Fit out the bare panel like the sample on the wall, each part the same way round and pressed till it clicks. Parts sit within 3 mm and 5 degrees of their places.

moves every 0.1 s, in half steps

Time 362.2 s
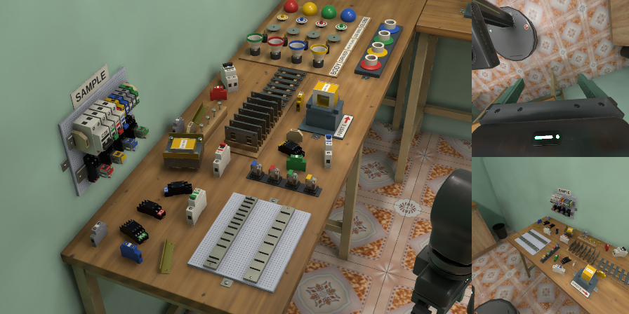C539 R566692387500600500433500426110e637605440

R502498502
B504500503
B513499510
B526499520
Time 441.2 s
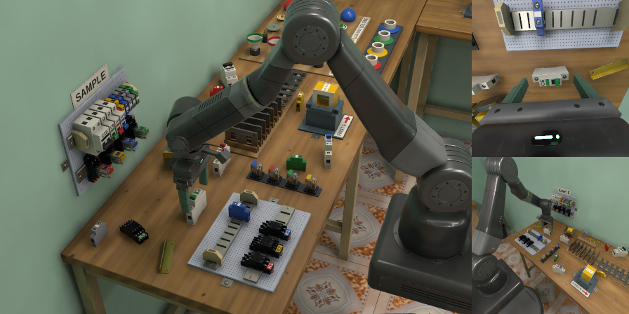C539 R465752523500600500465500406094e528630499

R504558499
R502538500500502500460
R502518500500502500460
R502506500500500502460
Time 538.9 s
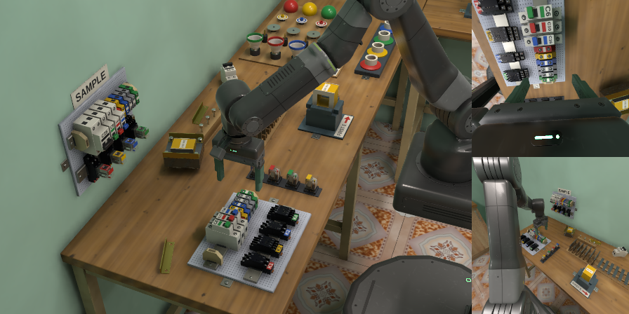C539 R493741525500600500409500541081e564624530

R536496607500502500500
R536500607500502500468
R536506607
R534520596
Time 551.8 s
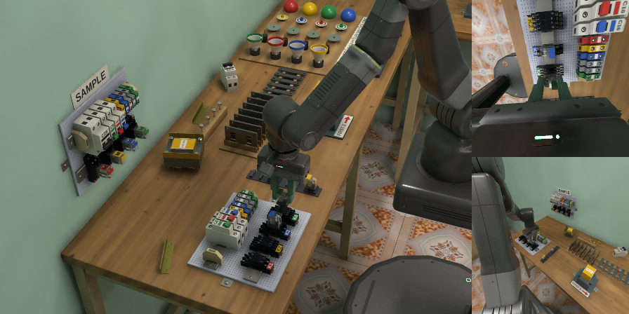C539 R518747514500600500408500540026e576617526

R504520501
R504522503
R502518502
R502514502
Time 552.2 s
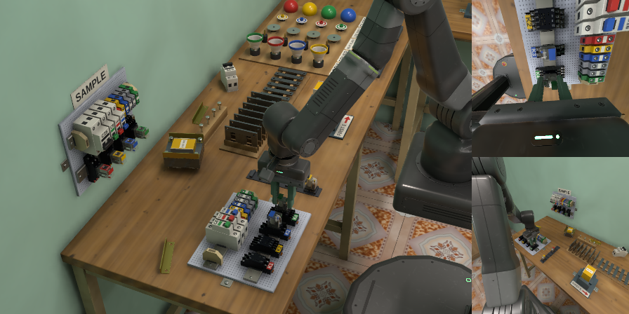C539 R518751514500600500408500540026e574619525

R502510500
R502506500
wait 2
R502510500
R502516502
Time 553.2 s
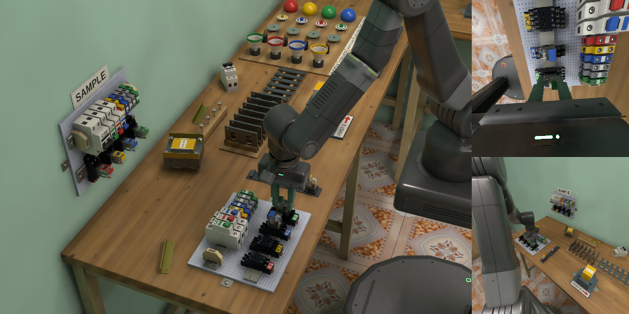C539 R518753514500600500408500539026e572620524

R502518502
R502510502
R502502500
R502494500
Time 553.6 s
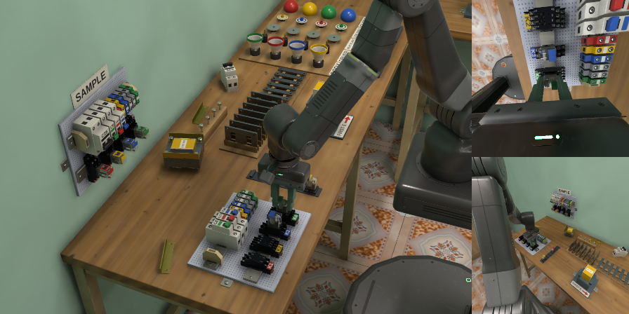C539 R518753514500600500408500539026e573620524

R502492500
hold
hold
R502494500502500500510
R502496500502500500508
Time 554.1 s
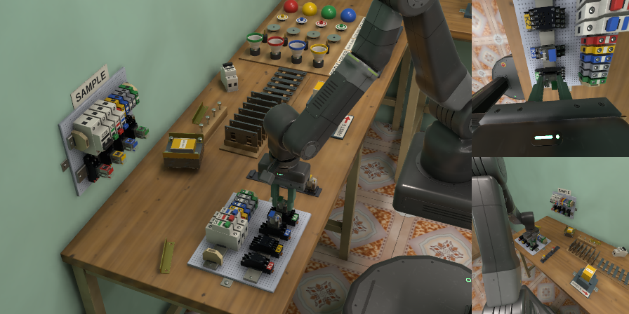C539 R518753514500600500408500539026e573620524

R502498500
hold
hold
hold
hold
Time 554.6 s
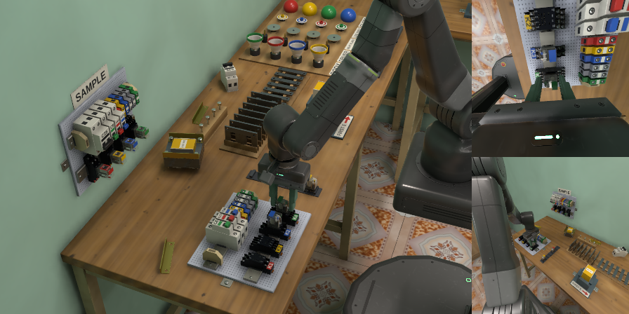C539 R518752514500600500408500539034e573620524

hold
hold
R503472505
R510444512500500500504
R529428538
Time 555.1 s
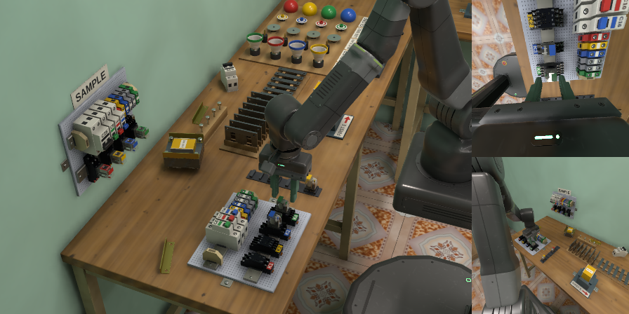C539 R519745516500600500408500539034e577617527

R549428564
R563454586498502500500
R571492595
R565532586
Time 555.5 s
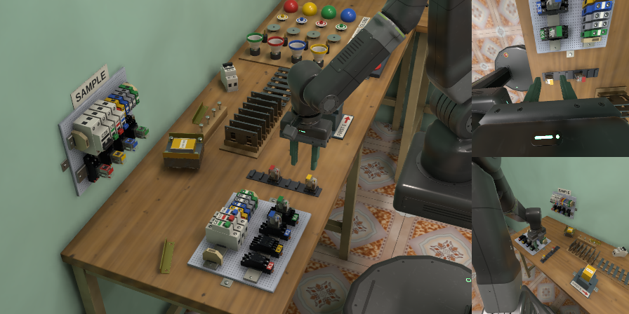C539 R531737532500600499408500540038e591608539

R550558567
R529560538
R511544514
R503522505
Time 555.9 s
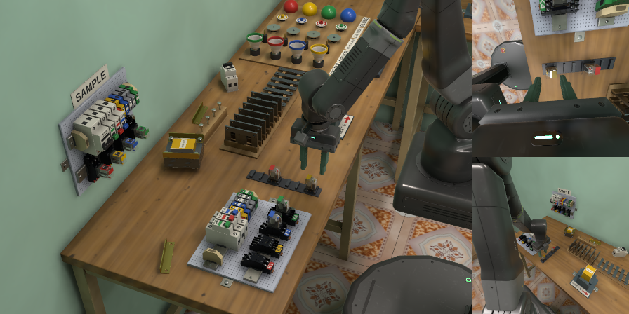C539 R538749542500600499408500540038e585611540

hold
hold
hold
hold
R500514500500502500500
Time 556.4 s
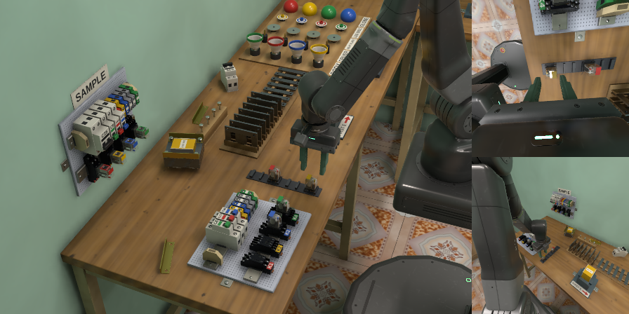C539 R538750542500600500409500540038e585611540

R498528500500504500500
R498536500
R500538502
R502532502
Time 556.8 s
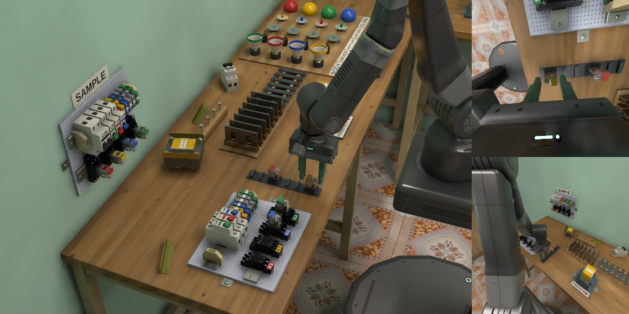C539 R537758542500600500409500542038e577615537

R502522500500500500462
R502510500
R502504500
hold
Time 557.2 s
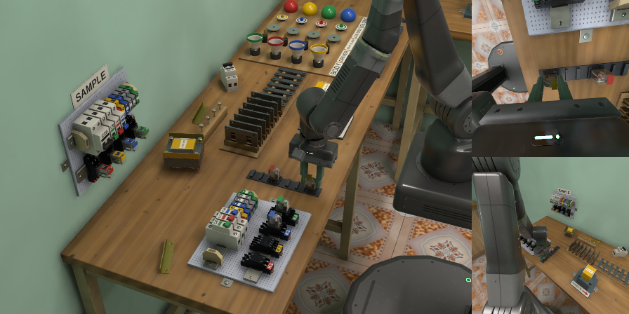C539 R537760542500600500409500542027e574617536

hold
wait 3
R502478502
R502452500
R498420491
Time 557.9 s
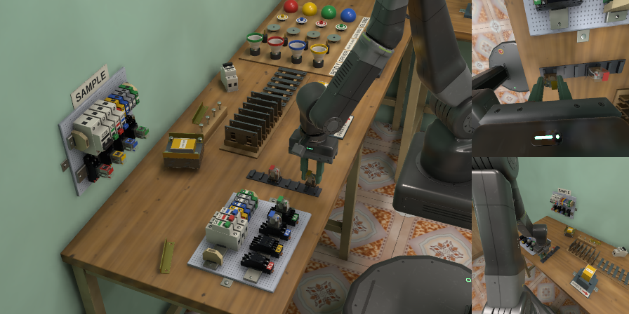C539 R537755542500600500409500542026e579614538

R490402480
R474414454
R457438428
R446468410500498500500
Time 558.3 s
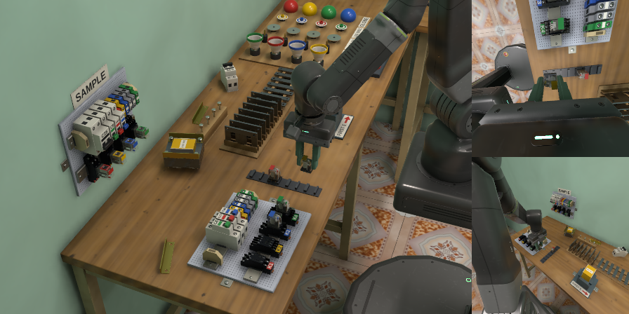C539 R532737532500600500409500542026e592608538

R443490403
R442498401
R441500403
R443502403500498502500
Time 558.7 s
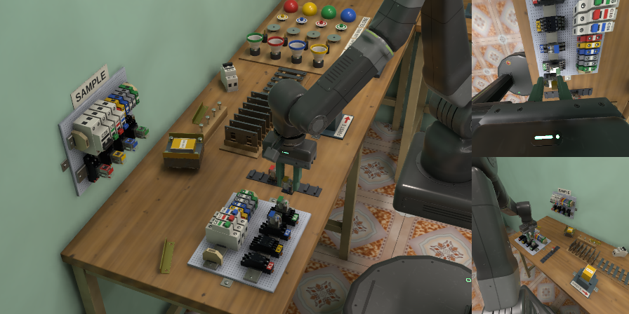C539 R521736513500600501409500541026e584614528

R445508406
R451526417
R462544435498498500500
R479544463
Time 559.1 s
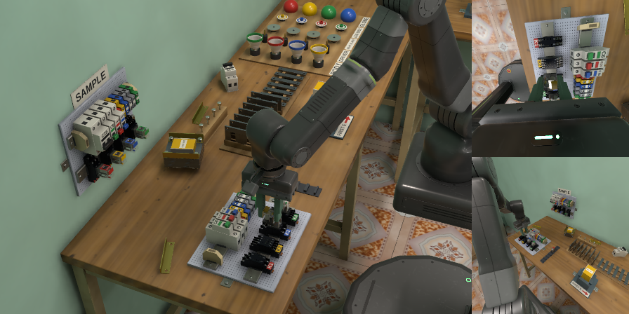C539 R509740493500600501408500540026e574622516

R492534486
R500516500
R502504502
hold
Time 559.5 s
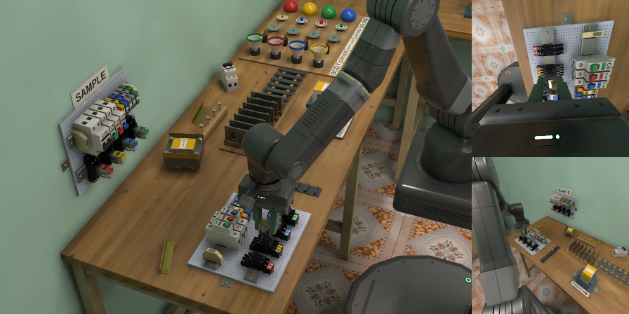C539 R507747489500600500408500539026e571625514

hold
R502510500
R502520500
R502522502
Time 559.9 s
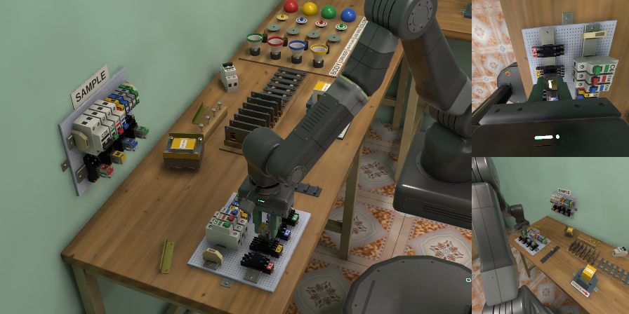C539 R507750489500600500408500539026e570626513

R502518502
R502514502
R504512501
hold
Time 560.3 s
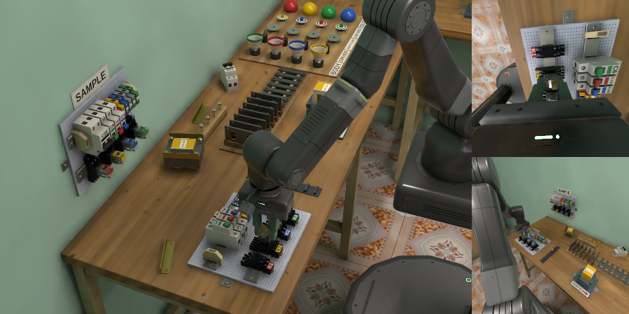C539 R507751489500600500408500539026e569627512

hold
hold
R504502503
R504492503
R504490503
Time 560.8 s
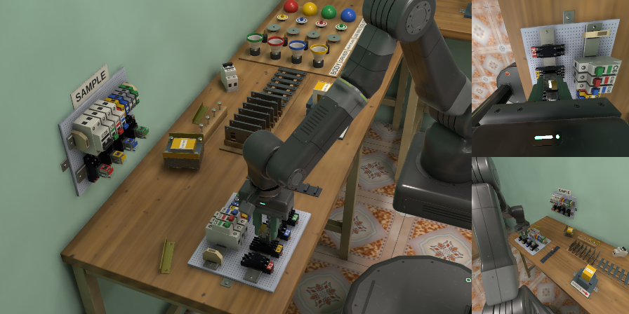C539 R507750489500600500408500539026e569627512

hold
R502502500
R502508500
R502512500
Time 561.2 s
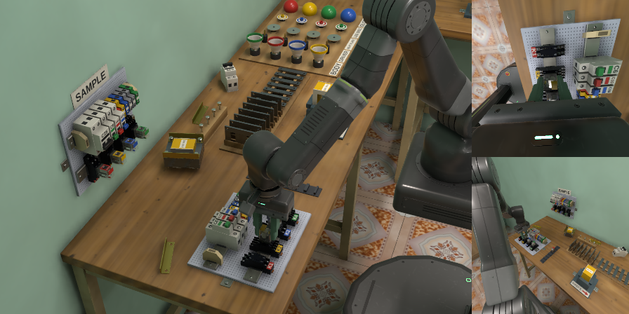C539 R507751489500600500408500539026e569627512

R502512502
hold
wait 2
R502502502
R502492502
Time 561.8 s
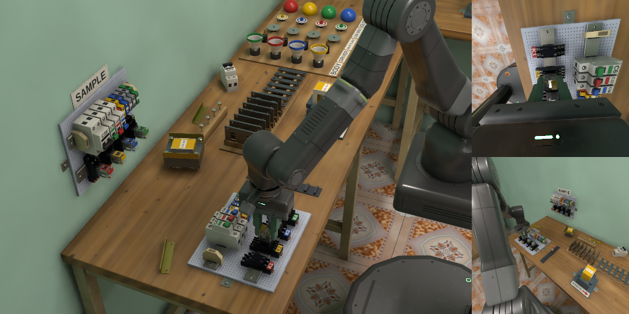C539 R507751489500600500408500539026e569627512

R502490502
hold
R502502502
R502508500
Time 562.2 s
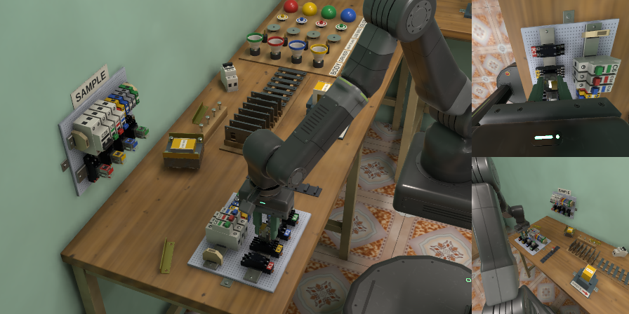C539 R507750489500600500408500539026e569627513

R502512500
R502512500
R502506502
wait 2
R502510502
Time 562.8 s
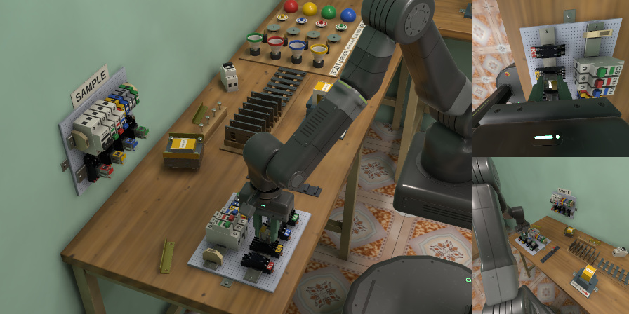C539 R507752489500600500408500539026e568628512

R502516502
R502522502
R502528502
hold
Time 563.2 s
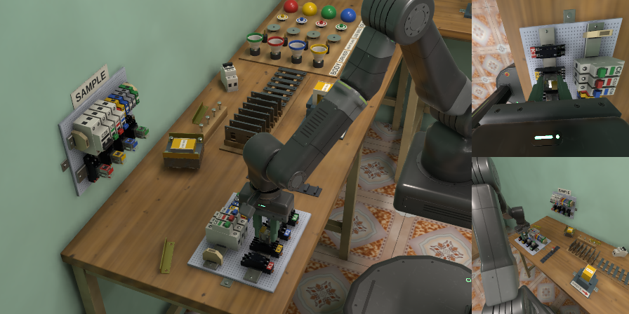C539 R507753489500600500408500539026e568628512

hold
R502520502
R502510502
R502502502
R502494500
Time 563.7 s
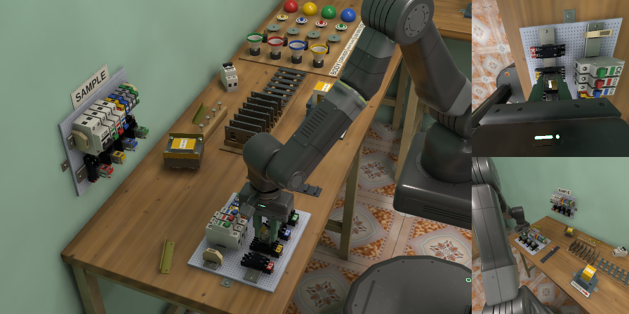C539 R507753489500600500408500540026e568628512

R502492500
hold
hold
R502494502500500500510
R502498502500500500508
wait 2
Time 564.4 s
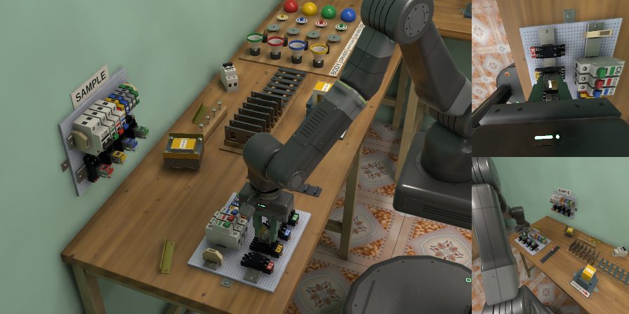C539 R507753489500600500408500539033e568628512

hold
hold
hold
hold
R503472505
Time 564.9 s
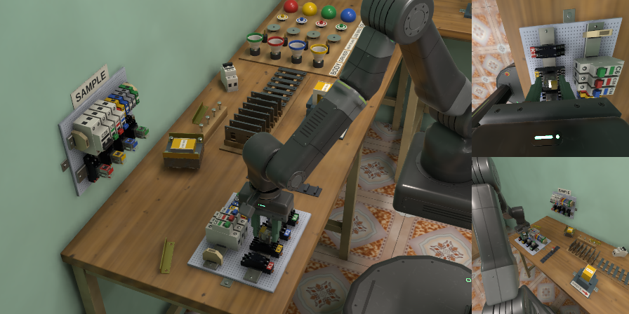C539 R507752489500600500408500540034e568628512

R504444513500500500504
R508428544
R513428580
R516452607500502500500
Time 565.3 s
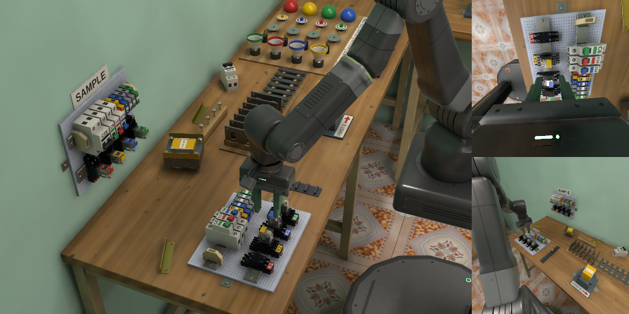C539 R508740496500600500408500539034e575620521

R517480620
R516496625
R518500628
R518502628
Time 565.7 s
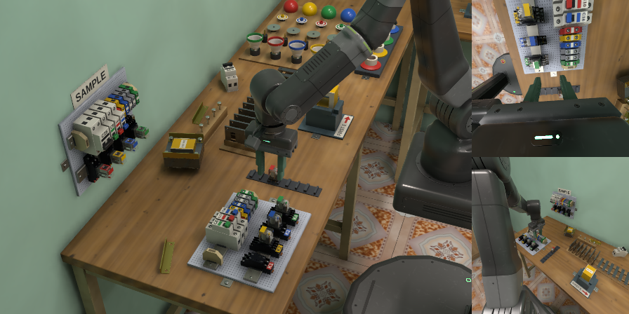C539 R511736526500600500408500540038e579614534

R517510623
R516536607
R512560584
R507558548502502500500
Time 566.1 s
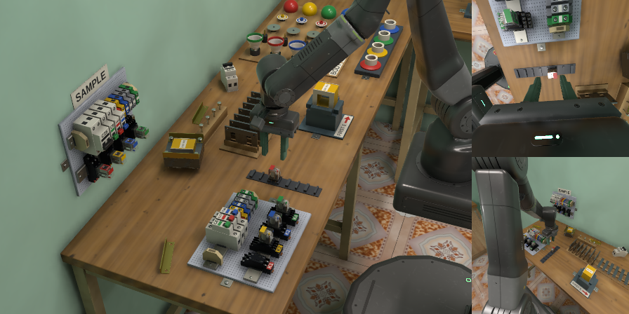C539 R514744550500600500408500540038e575615544

R504544519
R503522505
hold
hold
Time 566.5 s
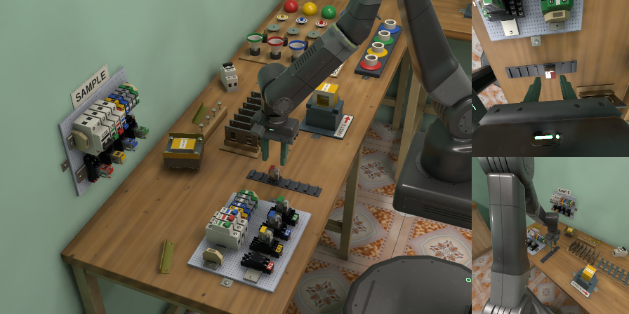C539 R514750552500600500409500541038e570618544

hold
hold
R502512500500494500500
R504526501500490500500
R504536501
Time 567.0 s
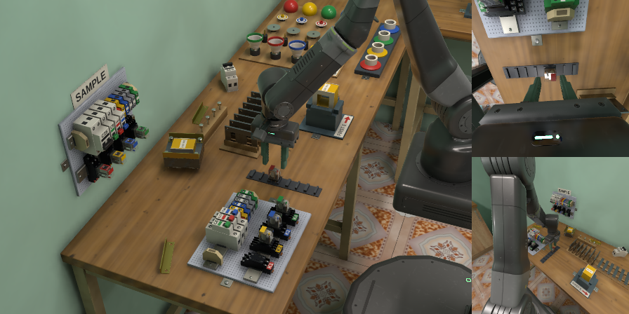C539 R515754552500600500407500537038e568619544

R502538500500498502500
R502532500500498502500
R502522500500498500462
R502510500
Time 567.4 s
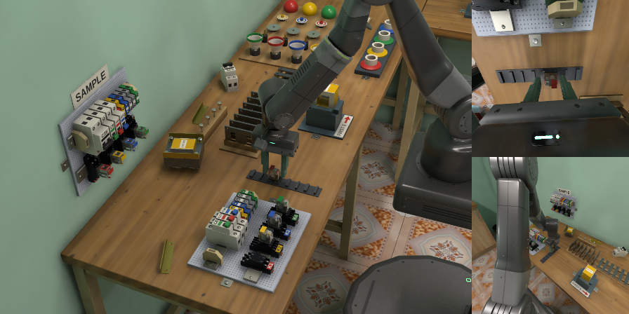C539 R515760552500600500407500536038e563623543

R502504500
hold
hold
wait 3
R502476500
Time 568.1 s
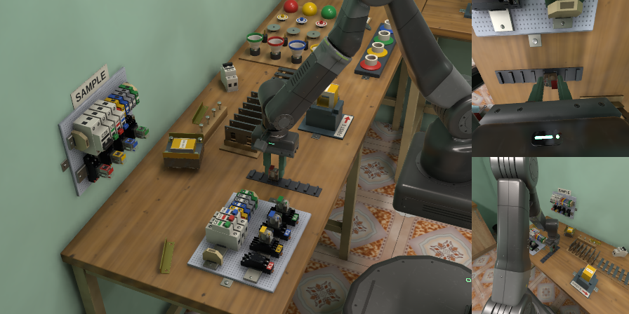C539 R515760552500600500407500536026e563623543

R502450498
R500420490
R497402475
R491412443500502500500
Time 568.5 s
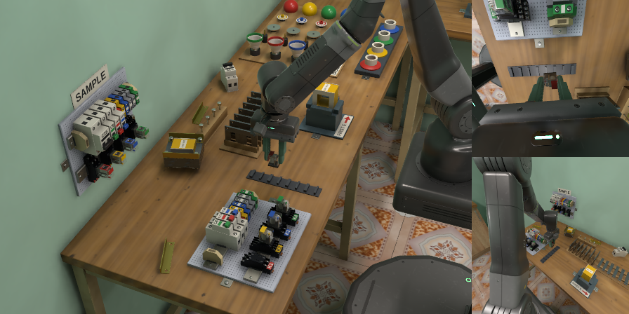C539 R514747551500600500407500536026e574615543

R486438414
R482468395
R481490388498502500500
R479500386
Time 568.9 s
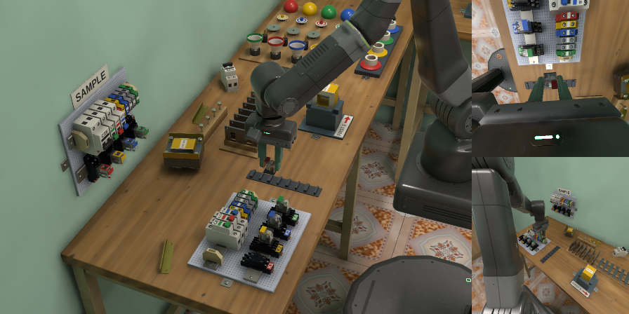C539 R511736531500600501407500537026e578615535

R479500386498502500500
R481500386
R481498386500502502500
R481500386
